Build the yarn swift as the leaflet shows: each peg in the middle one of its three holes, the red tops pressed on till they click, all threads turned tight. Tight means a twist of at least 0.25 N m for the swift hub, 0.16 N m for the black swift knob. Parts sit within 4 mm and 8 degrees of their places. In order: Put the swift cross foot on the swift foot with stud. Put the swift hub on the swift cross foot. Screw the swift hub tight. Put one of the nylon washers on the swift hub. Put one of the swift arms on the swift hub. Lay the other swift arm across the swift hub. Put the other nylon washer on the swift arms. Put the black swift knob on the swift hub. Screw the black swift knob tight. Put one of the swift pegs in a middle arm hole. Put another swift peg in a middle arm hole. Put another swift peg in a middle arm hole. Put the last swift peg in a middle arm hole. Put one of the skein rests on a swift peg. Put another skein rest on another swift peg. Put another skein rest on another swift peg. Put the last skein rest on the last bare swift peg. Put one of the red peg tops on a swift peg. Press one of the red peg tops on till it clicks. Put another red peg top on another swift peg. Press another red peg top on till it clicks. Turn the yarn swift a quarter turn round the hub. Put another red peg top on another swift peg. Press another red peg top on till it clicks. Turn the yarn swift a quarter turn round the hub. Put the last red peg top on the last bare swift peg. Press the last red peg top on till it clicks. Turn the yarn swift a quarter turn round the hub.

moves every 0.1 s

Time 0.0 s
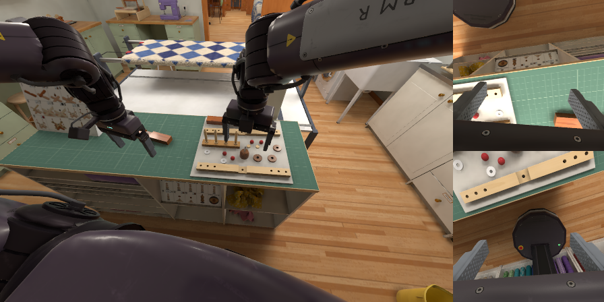C551 R511584323500600500595500469110e549486254 L426591322500600500405500531110e388501259 E518551

R501499498 L501499498
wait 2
L500500498500501499500
L499501498501502497500
L499501498501502496500e493509497
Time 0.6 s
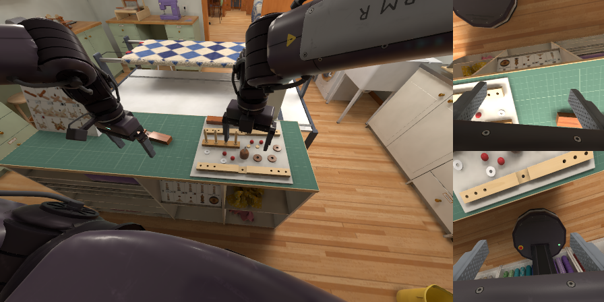C551 R511584323500600500595500469110e549486254 L425591322503600500406503533110e387502258 E518551

L499502497501503496500
L500503497501504496500e491512498
L501504497501505495500
R501500499 L502505497501506494500e488517497
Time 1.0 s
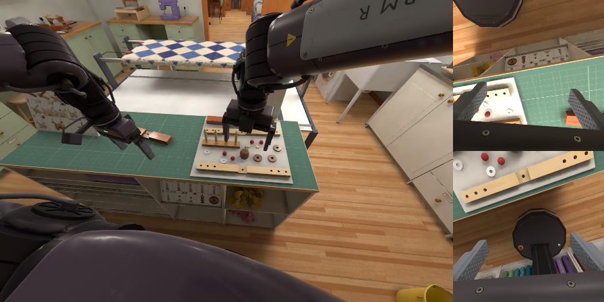C551 R511584323500600500595500469110e549486254 L425593321510599501408509539110e383507255 E518551

L504506497501507493500e486521497
L506507497502509492500e487523498
L508508497502510491500e488524498
L512508496502512491500e488526500
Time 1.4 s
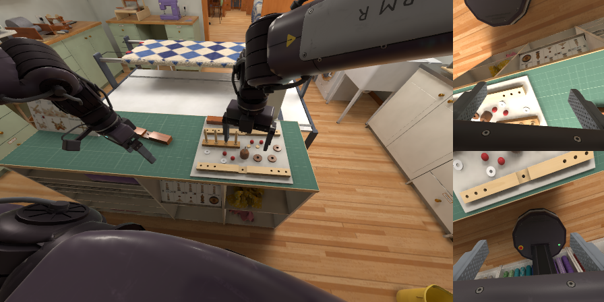C551 R511584323500600500595500469110e549486254 L428597321524597501417520552110e378516253 E518551

L515509496503513491500e489528503
L519509497504515490500e490529505
L522509498504517490500e491529508
L524509498505518491500e494530512
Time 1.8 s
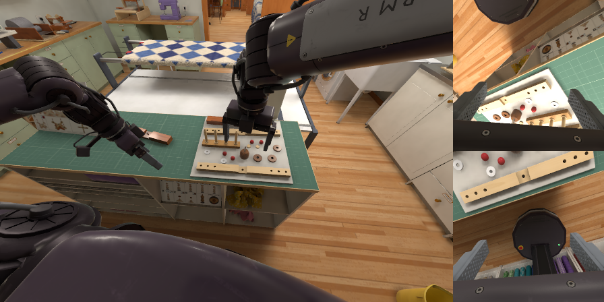C551 R511584323500600500595500469110e549486254 L436601320538593499435527571110e373529255 E518551

L527508497506520491500e496529514
L530506497506521491500e498528518
L532505497507523492500e499525521
L533504496508524493500e503522524
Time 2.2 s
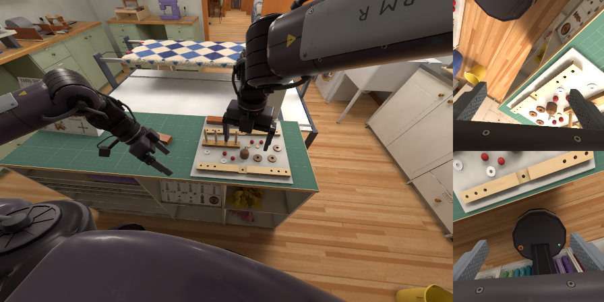C551 R511584323500600500595500469110e549486254 L450604319548587493467525591110e372541262 E518551

L533502496509525493500e505519525
L532501495510526494500e507515527
L530501494510526496500
L528500494511527497500
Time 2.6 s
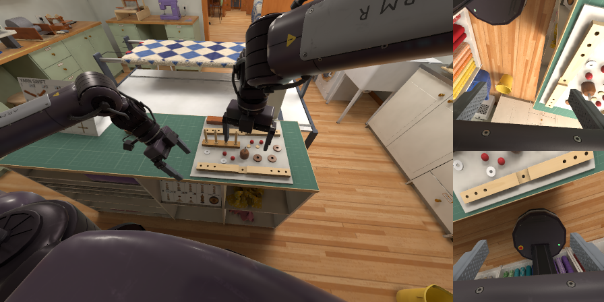C551 R511584323500600500595500469110e549486254 L463605318551585486507512599110e375547273 E518551

L525499494511527498500e511503528
L521499495511526500500e513499527
L517499496511526501500e513493526
L513499497512525502500e514487522
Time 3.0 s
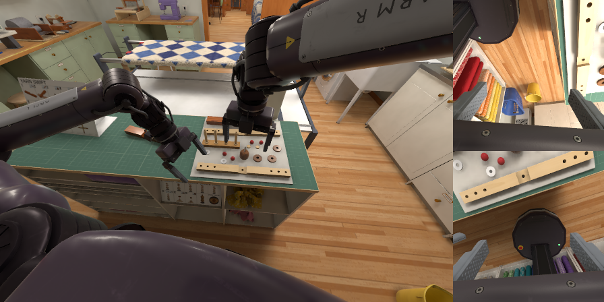C551 R511584323500600500595500469110e549486254 L471606316544588481547496588110e380547285 E518551

L509498499512524503500e515484520
L505499499511523505500e515481519
L501499501510522506500e513478516
L498498503510520506500e513477512
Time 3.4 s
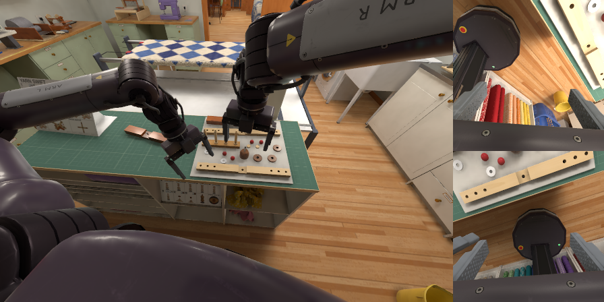C551 R511584323500600500595500469110e549486254 L473605317531594483575488565110e386538292 E518551

L495497505510519506500e512478509
L492496505509517507500e512478507
L491496506508515508500e511476505
L490496507507514508500e511478504
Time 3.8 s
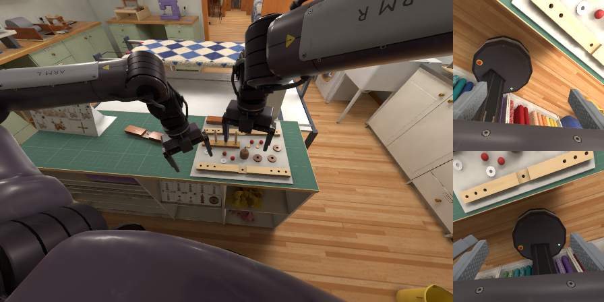C551 R511584323500600500595500469110e549486254 L469604320517598489590489543110e391528295 E518551

L489495507507512507500e510480501
L489494507506510506500e508482499
L489494506505509506500e506483498
L490494506504508506500e507485499
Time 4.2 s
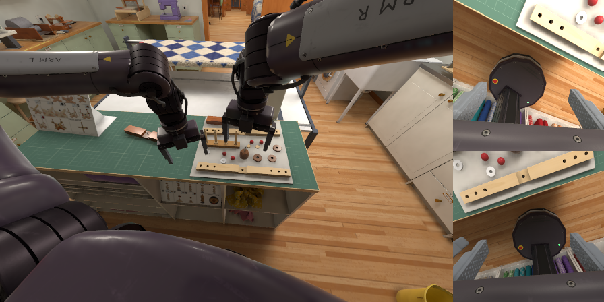C551 R511584323500600500595500469110e549486254 L464601324506600496596495527110e394520294 E518551

L491495505504506505500e506488499
L493496504503505504500e504489498
L495496502502503503500
L497497500501502502500
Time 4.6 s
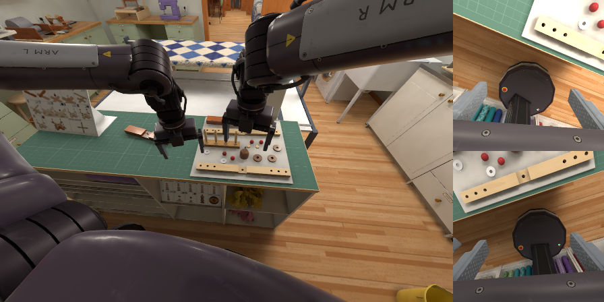C551 R511584323500600500595500469110e549486254 L461600326501600499598499521110e395516293 E518551

L498498499501501501500
hold
L501499499
hold
hold
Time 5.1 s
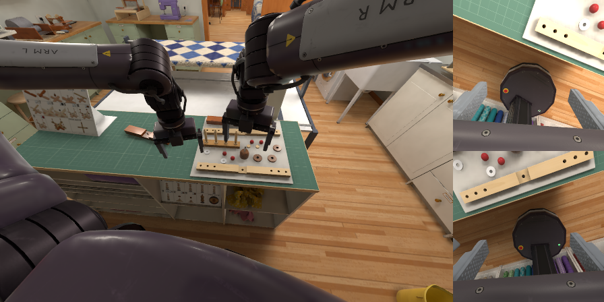C551 R511584323500600500595500469110e549486254 L460600326500600500598500521110e396516293 E518551

hold
hold
L501499497
hold
L501498497
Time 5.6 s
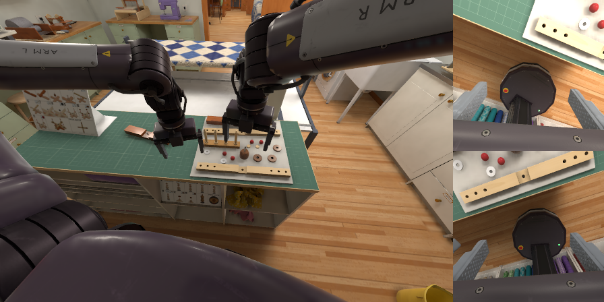C551 R511584323500600500595500469110e549486254 L460600326500600500598500521110e396516293 E518551

hold
hold
R504501497500503500487
R509504496500508500473
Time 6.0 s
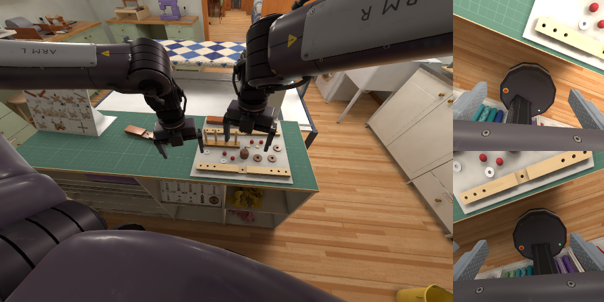C551 R512584323500600500594500466110e550486254 L460599326500600500598500521110e396516293 E518551

R515508495500513500500
R520511493500518500463
R524513492501522500500
R525515492501524500482
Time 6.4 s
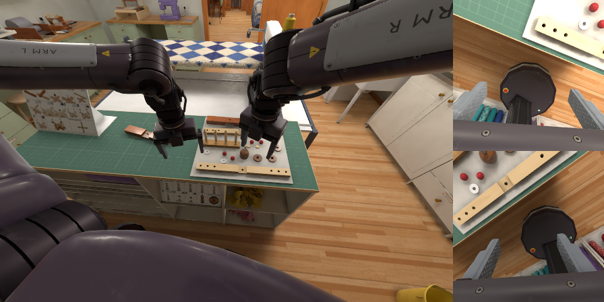C551 R521590320500600500580500440072e556486254 L460599325500600500598500521110e395516293 E518551

R526516491500524500500
R526515491500524500500e528510508
R526515491500525500500e532514509
R526515492500525500500e533516509
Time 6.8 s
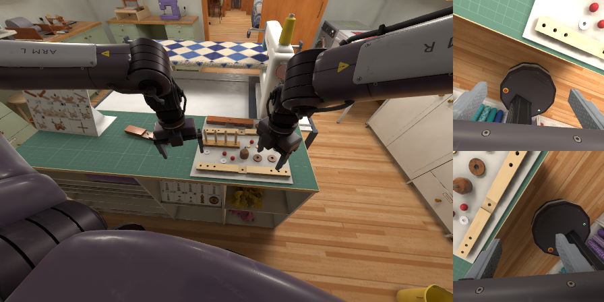C551 R532597317500600500552500415072e569490257 L460599326500600500598500521110e395516293 E518551

R527516491500524500500e531517507
R526515491500524500500e531518505
R526515491500524500500e530519504
R525515492500524500500e529521503 L500499499
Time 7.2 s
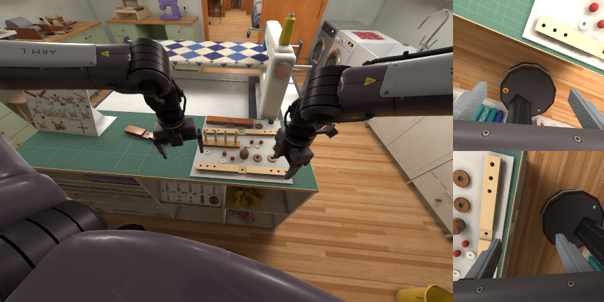C551 R543604314500600500517500402072e583497258 L460600326500600500598500521110e395516293 E518551

R523513493500521499500e523518502
R519511493500518499500
R513508494500513500500
R508504496500508500500e509508500
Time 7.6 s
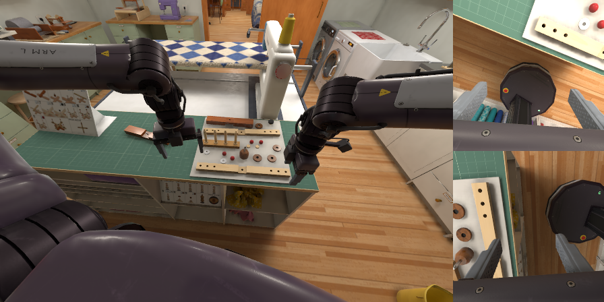C551 R550608312500600500493500400072e591503258 L460600326500600500598500521110e395516293 E518551

R504501498
R502500499
hold
R500499499501500500500
hold
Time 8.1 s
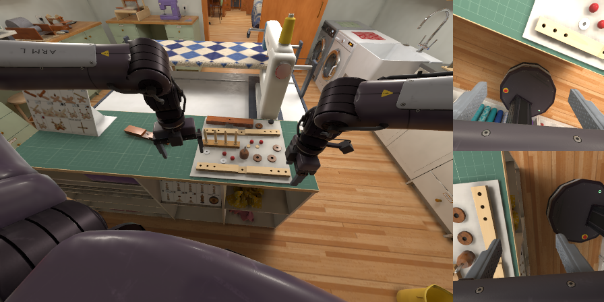C551 R551609312500600500491500400072e593504258 L460599326500600500598500521110e395516293 E518551

hold
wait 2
R501500498
R501499497
hold
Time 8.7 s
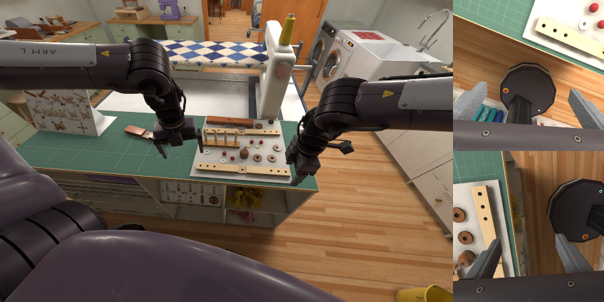C551 R551608312500600500491500400072e593504257 L460599326500600500598500521110e395516293 E518551

hold
hold
B501501503
R501500499 B505506510
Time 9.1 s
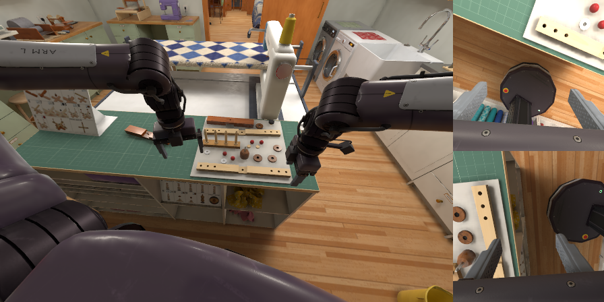C551 R551608312500600500491500400072e593504257 L460599326500600500598500521110e395516294 E518551

B510512520
B514519532
B519525542
B523531551
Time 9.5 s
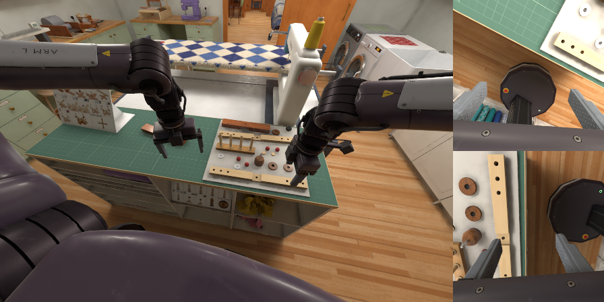C551 R551609312500600500491500400072e594505255 L460599326500600500598500521110e397516294 E518551

B526536559
B528539566
B530542571
B532545575
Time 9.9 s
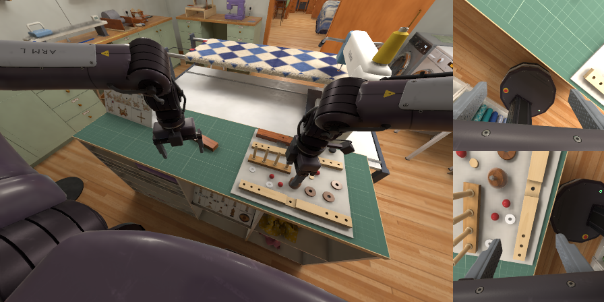C551 R551608312500600500491500400072e595504252 L460599326500600500598500521110e398516293 E518551

B533547577
B533547578
B532547578
B531545575
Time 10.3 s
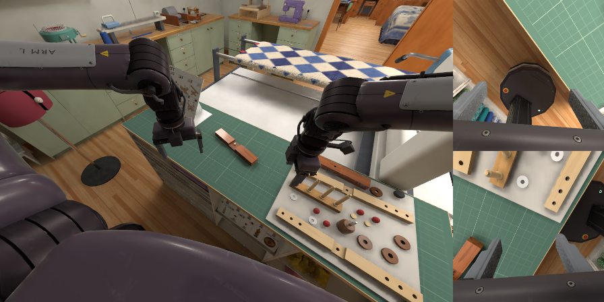C551 R551609311500600500491500400072e596504251 L460600325500600500598500521110e399516292 E518551

B530542570
B528539565
B525535558
B522529550
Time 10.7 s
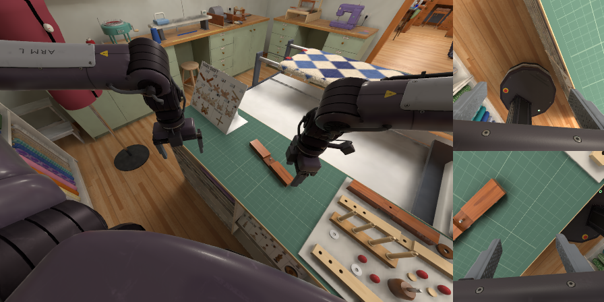C551 R552608311500600500491500400072e596504253 L460600325500600500598500521110e398516292 E518551

B518523540
B514518530
B509512520
B504505509
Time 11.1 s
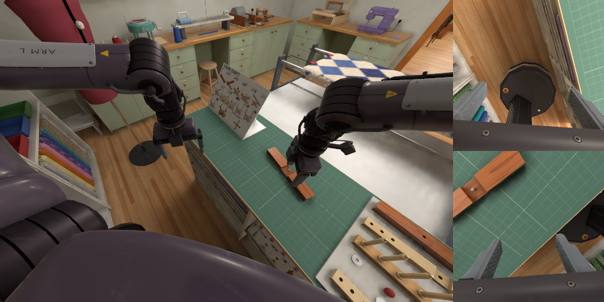C551 R552608311500600500491500400072e595504255 L461600325500600500598500521110e396516292 E518551

hold
hold
hold
hold
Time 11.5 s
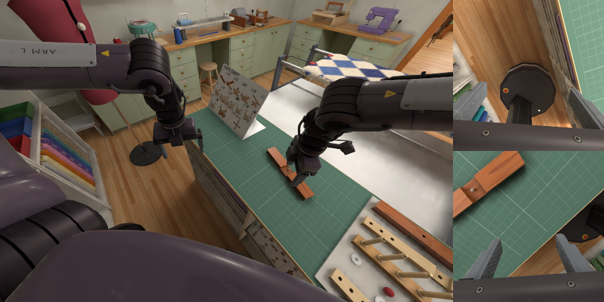C551 R551608312500600500491500400072e593504258 L460599326500600500598500521110e394516294 E518551

hold
hold
hold
hold
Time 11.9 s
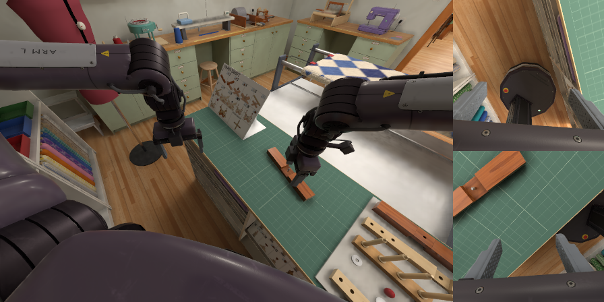C551 R551608312500600500491500400072e593504257 L460600326500600500598500521110e395516293 E518551

hold
E488501
E463502
E429504
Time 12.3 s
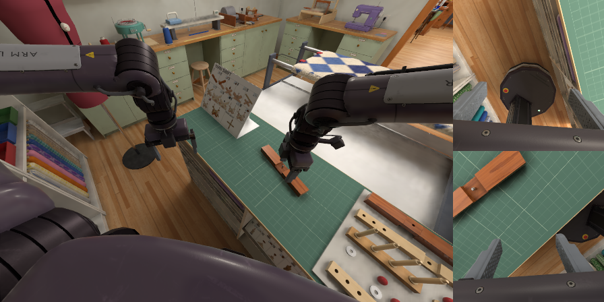C551 R544608316500600500500500400072e590504266 L452599322500600500596500529110e390516284 E513551

E397505
E373506
E360507
E360507
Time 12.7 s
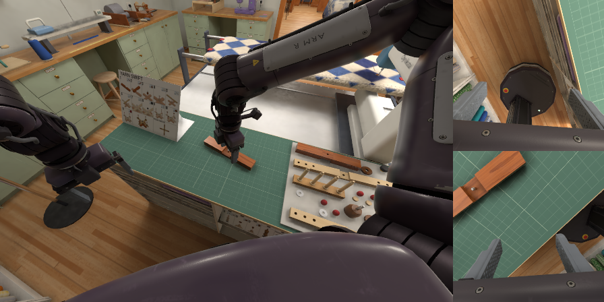C553 R491608328500600500552500414072e556504309 L409599285500600500567500575110e375515220 E482553

E373507
E398506
E433504
hold
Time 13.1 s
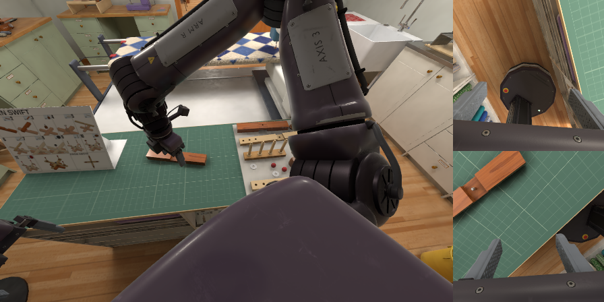C554 R450607317500600500582500443072e517503326 L393598244500600500530500595110e389515171 E458554

hold
hold
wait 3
R502500500
R504503502500503500500
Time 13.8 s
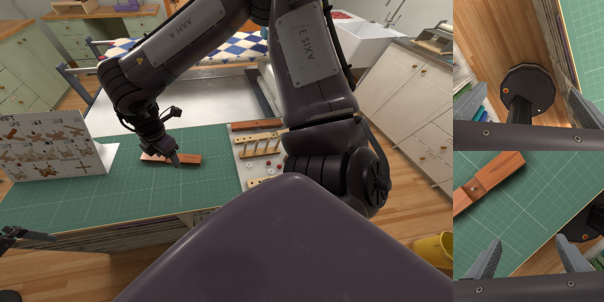C554 R447607315500600500584500446072e515503327 L392598241500600500527500596110e390515168 E456554

R506506506500508500500
R510511511500514500500e506516513
R514516516500519500500e510522518
R517520519500522500500e512524518
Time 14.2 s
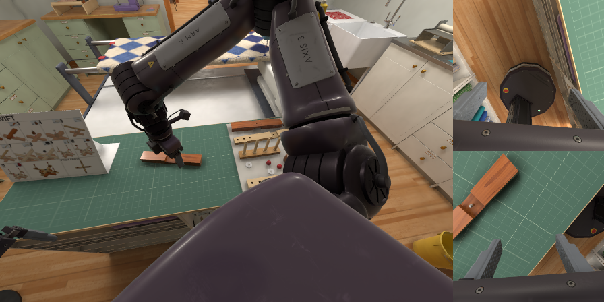C554 R451612320500600500572500430072e518509332 L392598241500600500527500596110e391515169 E456554

R518521521500524500500e514527518
R519522521500525500500
R518522521501526500500e516525514
R518521520501525500500e517527513
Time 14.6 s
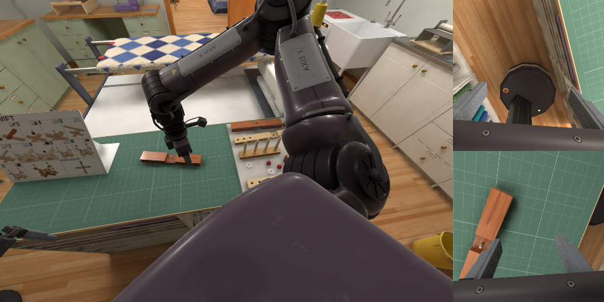C554 R458622329500600500540500409072e525520339 L392598241500600500527500596110e390515168 E456554

R518521520500524500500e514522509
R516519518500522500500
R513515515501518500500
R509510509501513500500
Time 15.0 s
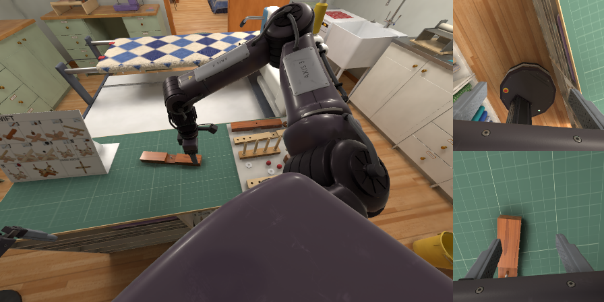C554 R465630337501600500508500400072e531527342 L392598241500600500527500596110e390515168 E456554

R505506505500508501500
R503503502
hold
hold
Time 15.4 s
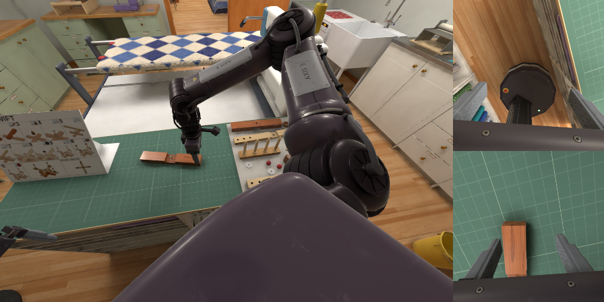C554 R466632339500600500501500400072e532529342 L392598241500600500527500596110e390515168 E456554

hold
hold
R500499499
hold
R500499499
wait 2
R501499499
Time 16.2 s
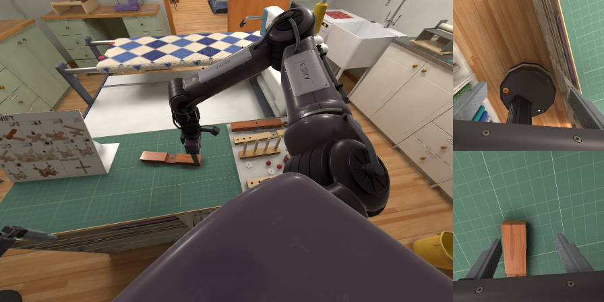C554 R466632339500600500501500400072e532529342 L392598241500600500527500596110e390515168 E456554

B501503495
B504509483
L500500499 B506515472
B506515472
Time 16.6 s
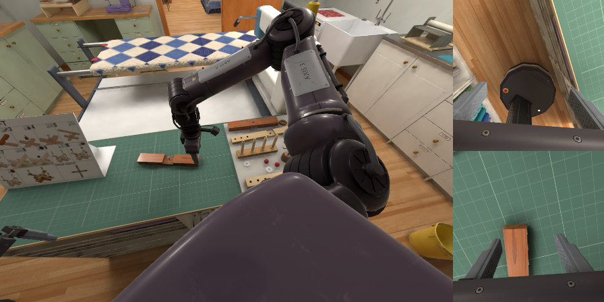C554 R465632339500600500501500400072e531529342 L392598241500600500527500596110e389515168 E456554

B504509485
hold
hold
hold
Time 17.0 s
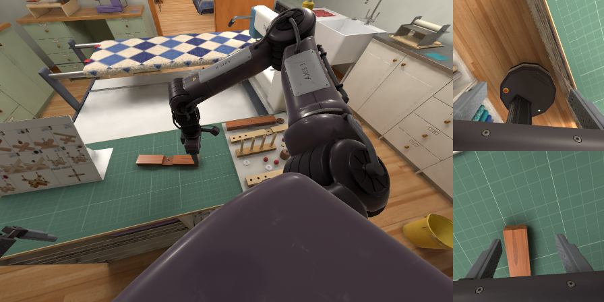C554 R466632339500600500501500400072e533529342 L392598241500600500527500596110e391515168 E456554

hold
hold
hold
hold
